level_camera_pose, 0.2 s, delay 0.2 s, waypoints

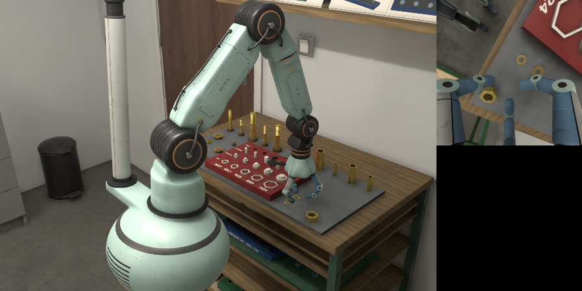R 235 803 1258, 1 100 -1, 71 0 70, 42, tips 0 -35 138, 22 13 133, -23 13 133. Base. Camera 1681, -1 44 90, 100 3 0
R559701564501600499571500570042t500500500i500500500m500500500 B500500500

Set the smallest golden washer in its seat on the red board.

R556701568501600499584499555029t500511495i498499499m504498500
